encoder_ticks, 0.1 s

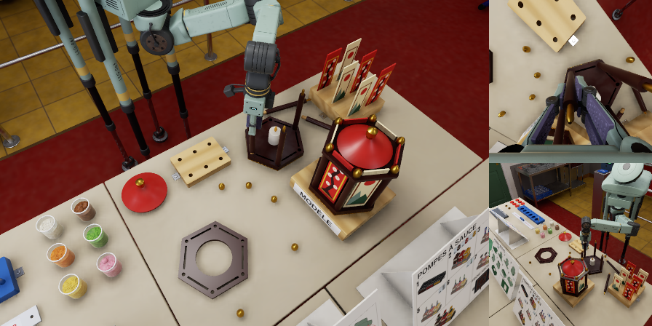R joints -38 107 75 97 69 102 93, 697 -120 156, -2 -2 -100, -39 92 -1, 16. Torso joints 583. Base. Camera 1018 -648 902, -30 46 -84, 82 57 2
1616,3263,2900,3154,2838,3204,3106,16,583,0,0,2048

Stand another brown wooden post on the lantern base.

1614,3256,2906,3162,2844,3197,3104,0,583,0,0,2048
